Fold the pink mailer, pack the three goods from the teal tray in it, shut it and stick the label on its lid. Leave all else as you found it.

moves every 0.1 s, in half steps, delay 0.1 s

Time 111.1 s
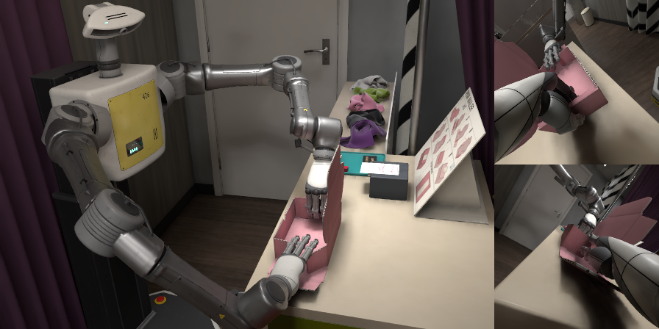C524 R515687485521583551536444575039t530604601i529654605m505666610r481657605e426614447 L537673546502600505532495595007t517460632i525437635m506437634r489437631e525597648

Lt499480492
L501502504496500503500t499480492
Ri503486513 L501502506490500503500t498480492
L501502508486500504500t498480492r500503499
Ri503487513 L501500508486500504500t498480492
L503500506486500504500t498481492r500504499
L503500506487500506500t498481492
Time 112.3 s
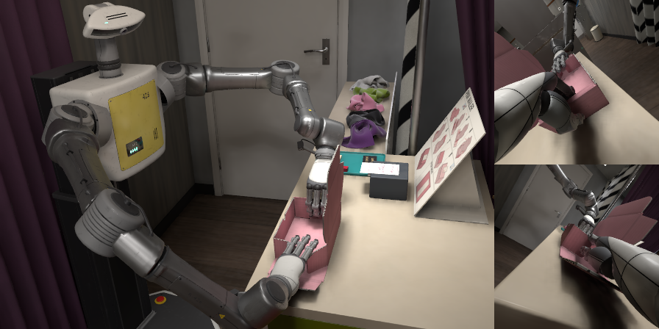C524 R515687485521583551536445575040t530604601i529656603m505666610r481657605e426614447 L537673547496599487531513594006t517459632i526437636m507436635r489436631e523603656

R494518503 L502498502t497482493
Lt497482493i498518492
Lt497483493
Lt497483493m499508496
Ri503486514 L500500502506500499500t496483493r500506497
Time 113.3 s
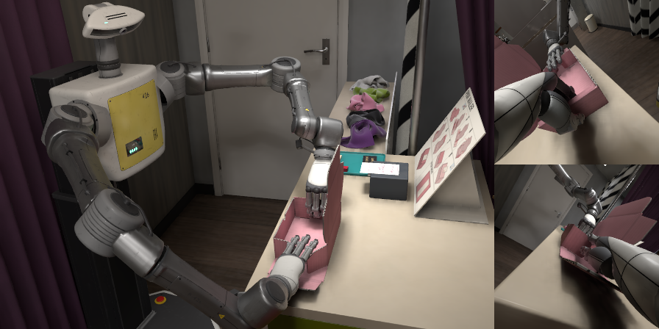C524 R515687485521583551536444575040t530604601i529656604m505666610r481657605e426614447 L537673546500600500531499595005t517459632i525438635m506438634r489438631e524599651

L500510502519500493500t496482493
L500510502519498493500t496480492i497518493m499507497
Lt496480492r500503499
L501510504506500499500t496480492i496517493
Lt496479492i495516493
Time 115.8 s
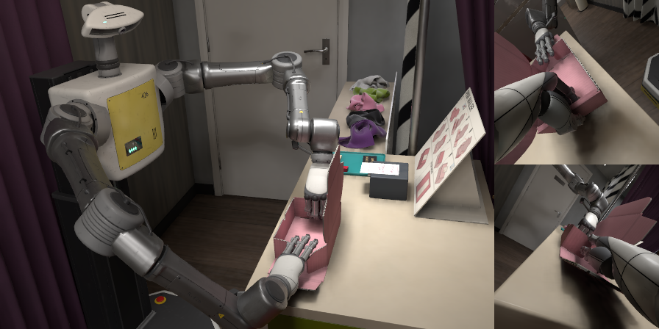C524 R514686485521583551537445575039t530604601i529654606m505666610r481657605e426614447 L537674546507598519531480593004t517461632i525442634m506441633r489441630e526593640

R497468505 Lt502475490
R497450505i503490508 Lt502474489
R500430502i502496503 Lt502474489
R499420506498504500500i498508493 Lt502474489
R492418517498512502500i497511490e467438479 Lt502474489
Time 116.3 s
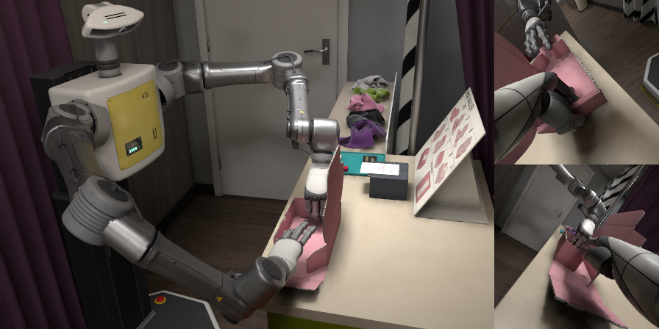C524 R514674485521585548536447577033t530604601i532641618m505666610r481657605e423605444 L537674546507598519531480593004t517462632i525442634m506441633r489441630e526593641

R484430529498522502500i497509491e446440476 Lt502474489
R479448537498532502500i499507493 Lt502474489
R476462542498538502500 Lt502474489
R476468544498538502500 Lt502474489
R476470544498538502500 Lt502474489
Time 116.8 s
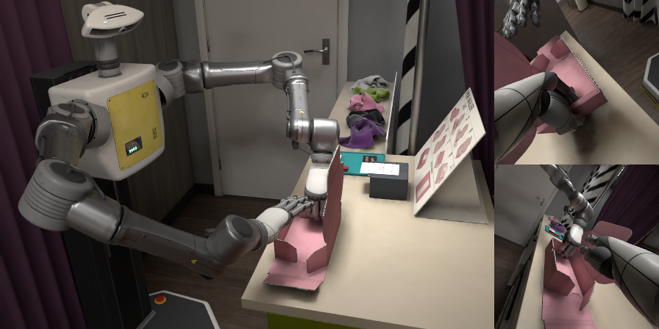C524 R509659493530587540556450566040t530604601i529655605m505666610r481657605e408593437 L537674546507598519531480593004t517462632i525442634m506441633r489441630e526593641

R476470546498538502500 Lt502474489
R474470546498538502500 Lt502474489
R474470546496538503500 Lt502474489
R474470546496540503500 Lt502474489
R476470546498540500500 Lt502474489
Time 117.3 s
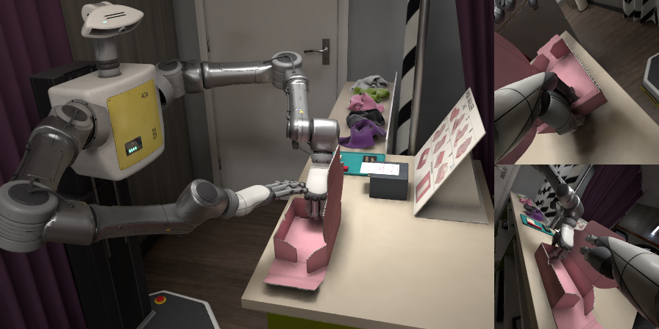C524 R503651504539589526577454544040t530604601i529655605m505666610r481657605e393601434 L537674546507598519531480593004t517462632i525442634m506441633r489441630e526593641

R478470546498538500500 Lt502474489
R480470545496538503500 Lt502474489
R483476539496532503500 Lt502474489
R491488524498516500500 Lt502474489
Lt502474489
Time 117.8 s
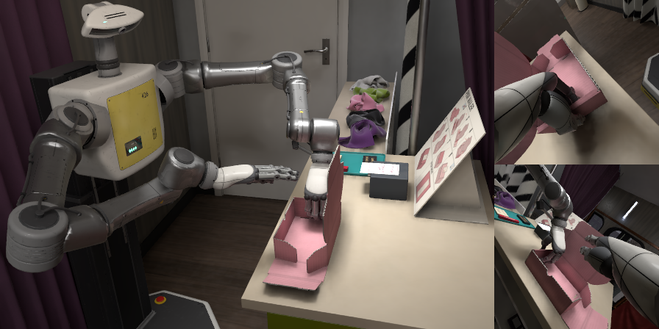C524 R497644513544589511588455518040t530604601i529655605m505666610r481657605e395613436 L537674546507598519531480593004t517462632i525442634m506441633r489441630e526593640

R502502502500500500500 Lt502474489
Lt502474489
Lt502474489
R503500504 Lt502474489
Lt502474489
R505502503e506494499 Lt502474489
Lt502474489
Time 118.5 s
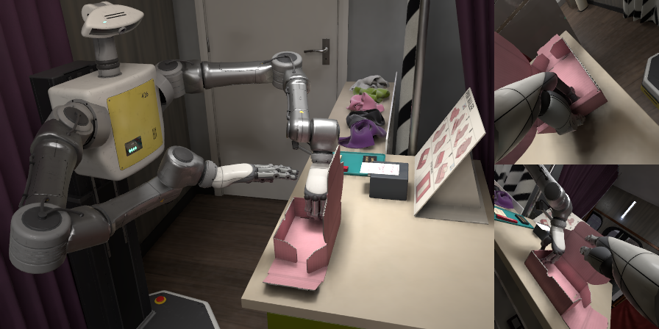C524 R497644513544589511588455517040t530604601i529655605m505666610r481657605e396614436 L537674546507598519531480593004t517462632i525442634m506441633r489441630e526593640

Lt502474489
Lt502474489
Lt502474489
Lt502474489
Rt500498501i497492508m499495505r500499501 Lt502474489
Rt498489503i490465527m499466522r501481515 Lt502474489
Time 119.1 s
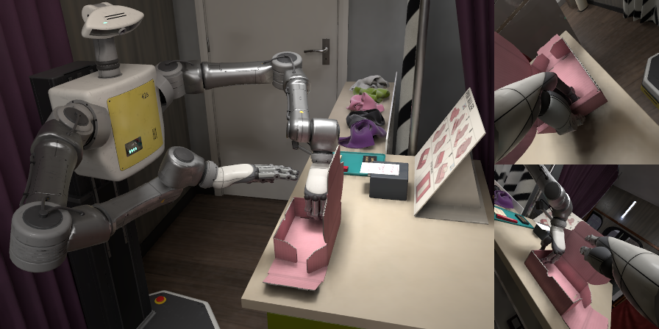C524 R498644513544589511588455517040t530604601i529655605m505666610r481657605e396613436 L537674546507598519531480593004t517462632i525442634m506441633r489441630e526593640

Rt496472499i490431532m499411517r503433524 Lt502474489
Rt493453489i494418520m502394473r507398492 Lt502474489
Rt494456484i499434503m503427450r507415454 Lt502474489
Rt498476482i502464496r507461445 Lt502474489
Rt500494490i501486497 Lt502474489
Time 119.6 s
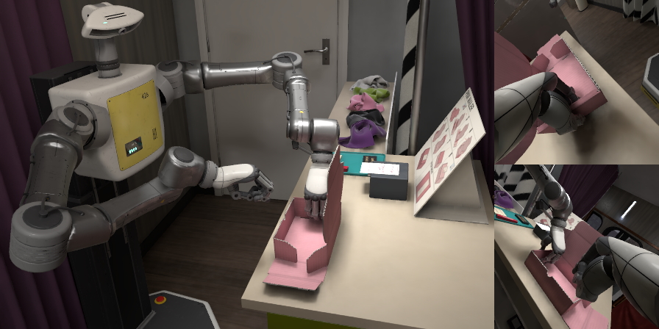C524 R498644513544589511588455517000t523554592i518561637m506549590r489545590e396613436 L537674546507598519531480593004t517462632i525442634m506441633r489441630e526593640

Rt500496497i500495499m500499493r500500491 Lt502474489
R505500505r500500498 Lt502474489
R517506534500510500500m500500497 Lt502474489
R534514570500520498500 Lt502474489
R546518596500526498500 Lt502474489
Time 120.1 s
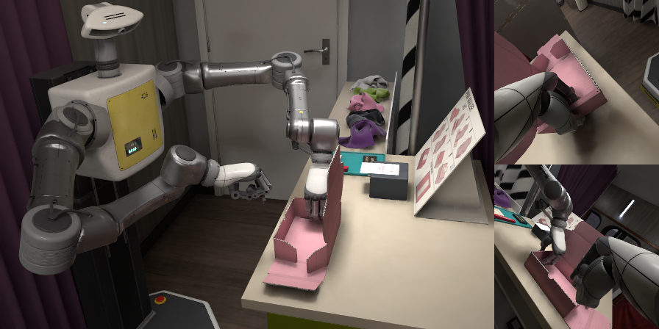C524 R500645517545589509588455513000t522548587i519552635m507547580r490544571e400616438 L537674546507598519530480593004t517462632i525442634m506441633r489441630e526593641

R547520602498528498500e645580590 Lt502474489
R547520598497528496500e636566601 Lt502474489
R546520594497526496500e619558608 Lt502474489
R544524578499522496500e591546598 Lt502474489
R543528556500516498500 Lt502474489
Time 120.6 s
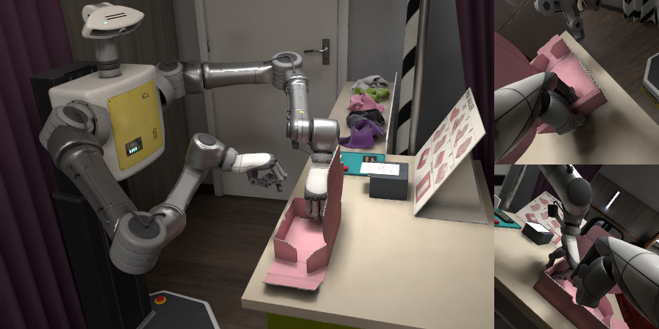C524 R512650541548588498588452493000t522547587i519552635m507547580r490544571e433635460 L537674546507598519531480593004t517462632i525442634m506441633r489441630e526593640

R539530535500512498500 Lt502474489
R536528523500508498500 Lt502475489
R533528519500508498500 Lt502474489
R533526517500506498500 Lt502474489
R524518513 Lt502475489
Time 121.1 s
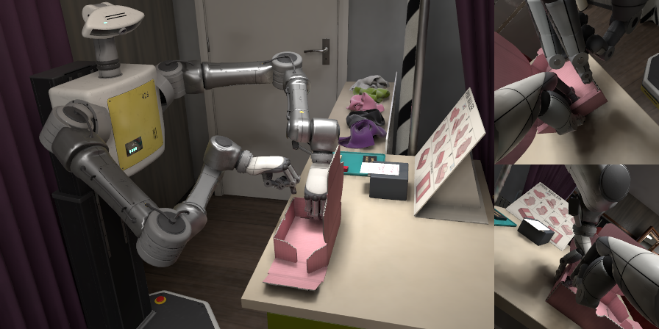C524 R522657549548587493586451484000t522547587i519552635m507547580r490544571e444642474 L537674546507598519531480593004t517462632i525442634m506441633r489441630e526593640

R511508504 Lt502475489
Lt502475490
Lt502475490
Lt502475489
Lt502474489
R500500500 Lt502475489
R500500498 Lt502475490
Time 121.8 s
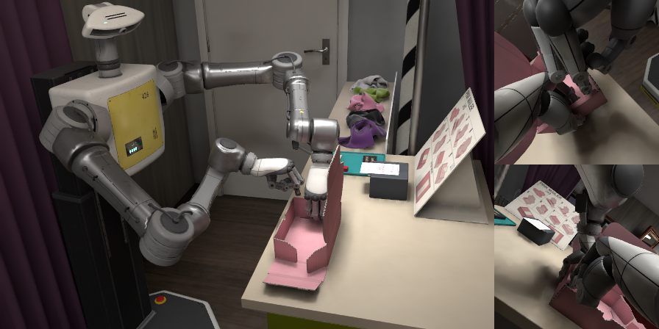C524 R524659549549587493585451484000t522547587i519552635m507547580r490544571e445643477 L537674546507598518531480593004t517462632i525442634m506441633r489441630e526593640

Lt502475490
Lt502475489
Lt502474489
Lt502474489
R500502500 Lt502475490
R500504500 Lt502475489
R500508502e502498500 Lt502475489
R500508502 Lt502475489
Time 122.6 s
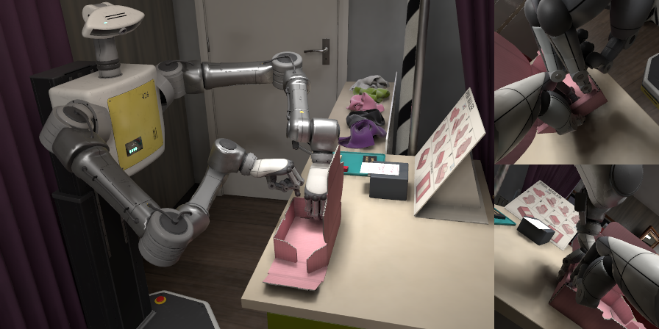C524 R524659549549587493585451484000t522547587i519552635m507547580r490544571e444643476 L537674546507598518531480593004t517462632i525442634m506441633r489441630e526593640

R498508502 Lt502475490
R498508500 Lt502475490
R500508500i500498499 Lt502475490
R500512500i500498499 Lt502474489
R500516500 Lt502474489
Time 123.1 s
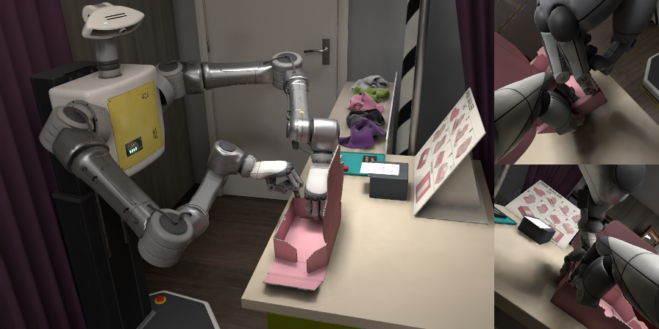C524 R523661549549587493585450484000t522547587i518553635m507547580r490544571e444644476 L537674546507598518531480593004t517462632i525442634m506441633r489441630e526593640

R502518500i501496499 Lt502475489
R504522499i501496499 Lt502475490
R504526499498502502500i501495498 Lt502475490
R504528499i500497499 Lt502475490
R504530501i500498499 Lt502475490
